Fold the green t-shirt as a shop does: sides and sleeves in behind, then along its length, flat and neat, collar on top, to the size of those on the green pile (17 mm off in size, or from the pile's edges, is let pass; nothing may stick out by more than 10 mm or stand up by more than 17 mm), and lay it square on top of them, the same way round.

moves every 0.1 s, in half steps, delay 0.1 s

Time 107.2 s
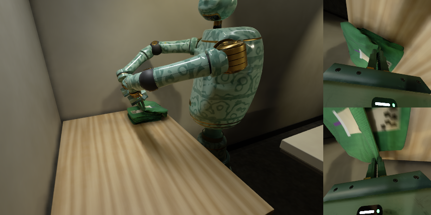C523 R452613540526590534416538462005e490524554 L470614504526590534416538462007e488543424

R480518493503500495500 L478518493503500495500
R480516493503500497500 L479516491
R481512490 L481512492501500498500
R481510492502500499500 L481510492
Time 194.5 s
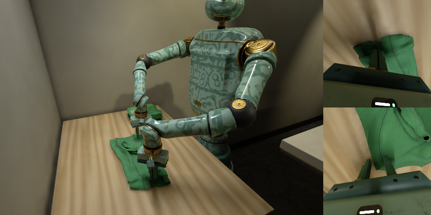C523 R473636458500600500407500463036e473541520 L492634382501600500404500527002e560557372

hold
R502502501
R502502501
R501504502
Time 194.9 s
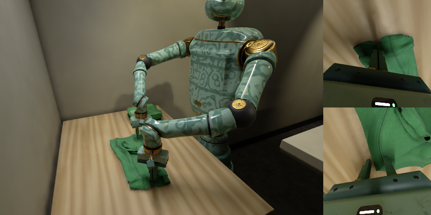C523 R473636458500600500407500463036e473541520 L492634382501600500404500527002e560557372

hold
R500502500
hold
hold
hold
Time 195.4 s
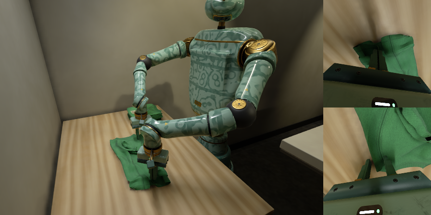C523 R473637458500600500407500463036e473542519 L492634382501600500404500527002e559557372

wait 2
R500502500500502500496
R498502499
R498502499500500500496
R496502499
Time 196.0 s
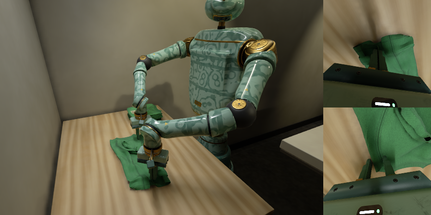C523 R472637458500600500407500464028e473542519 L492634382500600500404500527002e559557372

R496502499500500500494
R496502499
R496502499500500500496
R496502499
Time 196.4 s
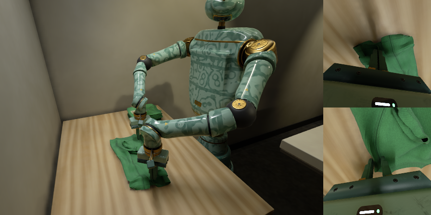C523 R471637458500600499407500464018e474542519 L492634382500600500404500527002e559557372

R496502499500500500496
R496502499
R496502499500500500496
R495502497
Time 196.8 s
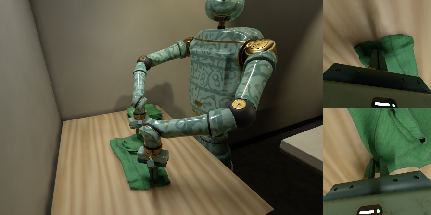C523 R470637457500600499407500464010e474542519 L492634382500600500404500527002e559557372

R495502497502500499495
R494502500500500500495
R496502499500500500500
hold
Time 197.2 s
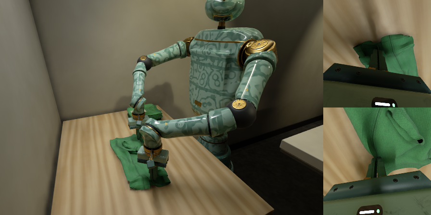C523 R469637457500600500407500464005e474542518 L492634382500600500404500527002e559557372

hold
R500504500500500500490
hold
hold
R498494501 L500490500
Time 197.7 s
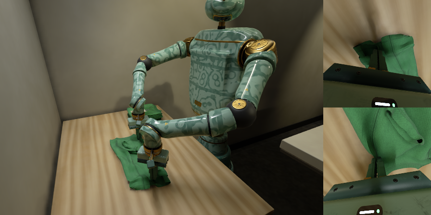C523 R469637457500600500407500464004e474542518 L492634382500600500404500527002e559557372

R498484501 L499480498500504500500
R496476501 L499470496
R498470501 L499464498500506500500
R496462499 L501456498500508500500
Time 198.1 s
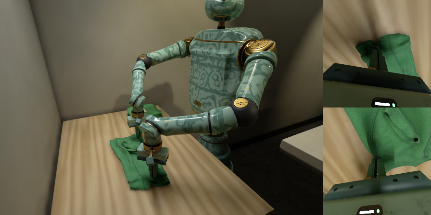C523 R469634457500600500407500464004e473541519 L491629381500600500404500529002e560555371

R494458500 L501452496500508500500
R494454500 L498446494500508500500
R494448500 L498444494500510500500
R494444500 L498438494500512500500
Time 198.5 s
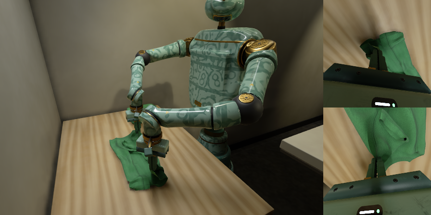C523 R467625457500600500407500464004e471535520 L491619380500600500406500534002e561551368

R494440502 L499434496500512500500
R492436502 L498428494500512500500
R492434500 L498426494500512500500
R492432500 L498424494500512500500
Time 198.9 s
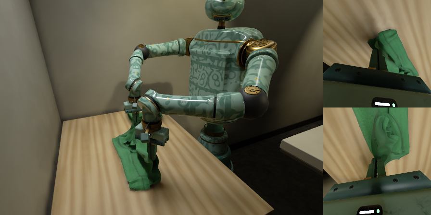C523 R466612457500600500407500464004e470527523 L491605379499600500409500542002e561544365

R492430500 L498422492499514498500
R492428500 L498418492499514498500
R492428500 L498418494500514500500
R490428501 L500418494500514500500
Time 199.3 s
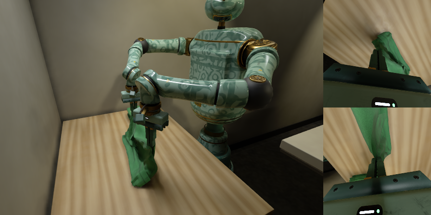C523 R464598457500600500407500464004e469518525 L490589378500600500414500551002e561536362

R492426500 L500418492499514498500
R492428500500498500500 L498418492499514498500
R492430502 L498420492500514500500
R490432503 L498422492500512500500
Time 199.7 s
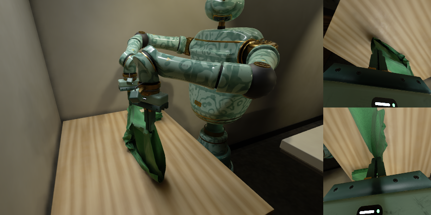C523 R462583457500600500407500463004e469509527 L490572376500600500419500559002e560527361

R492432500 L498424494500512500500
R492434500 L498428494500512500500
R492438500 L498430494500512500500
R492442500 L498434494500512500500
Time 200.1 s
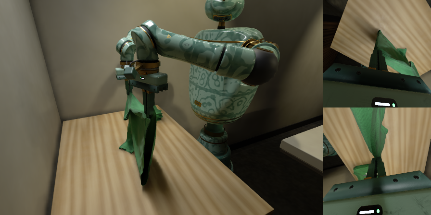C523 R460569457500600500407500463004e471502528 L489557374499600500425500566002e559519362

R494448502 L499440496500510500500
R496452501 L499446496499508498500
R496456501 L499450496499508498500
R496460499 L499456496498508501500
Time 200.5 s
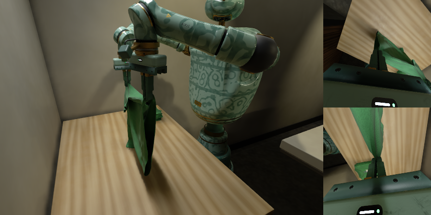C523 R458559457500600500407500463004e472496528 L489544373500600500430500571002e558511363

R496464499 L501462496498508501500
R498470501 L501468498500506500500
R499478502 L501474498500504500500
R498486501 L500484500
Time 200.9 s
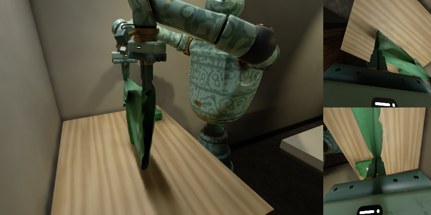C523 R457552457500600500407500463004e474492528 L489537373500600500433500574002e557506365

hold
hold
hold
hold
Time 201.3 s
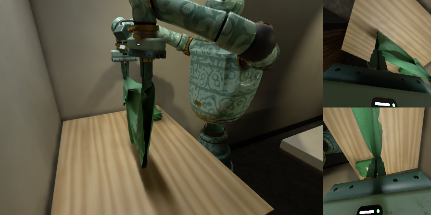C523 R457551457500600500407500463004e474491528 L488536372500600499434500575002e556505365

hold
hold
hold
hold
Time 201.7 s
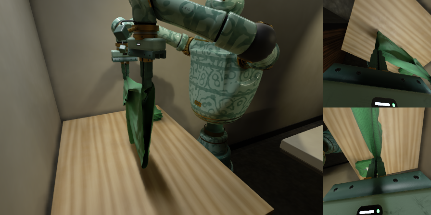C523 R457551457500600500407500463004e474491528 L488536373500600499433500575002e556505365

hold
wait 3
B496500500
B489501500
B479501500
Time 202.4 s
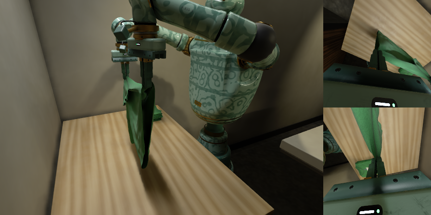C523 R457551457500600500407500463004e475491528 L488536373500600500433500575002e557505365

B469502500
R507496504 B459502500
B451503500
B444503500
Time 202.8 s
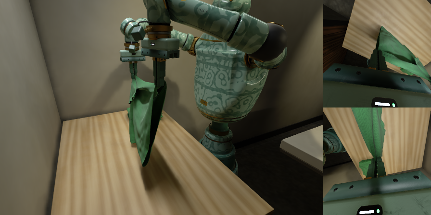C523 R468551461500600500407500463004e486491532 L500536377500600499434500575002e568505370

B438504500
B433504500
B430504499
B428504499
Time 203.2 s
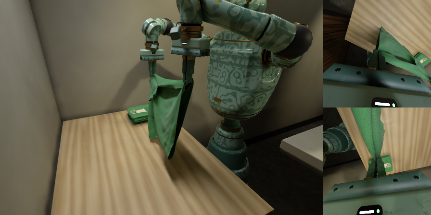C523 R495551472500600500407500463004e516491545 L527536388500600499433500575002e598505382

B428504500
B429504500
B432504500
B436504500
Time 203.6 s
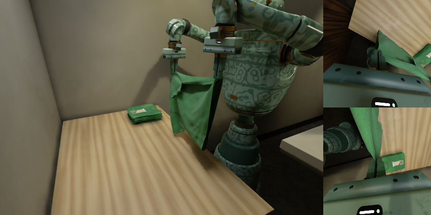C523 R520551483500600500407500463004e537491553 L551536398500600499434500575002e619505391

B442503500
B449503500
B457503500
B465502500
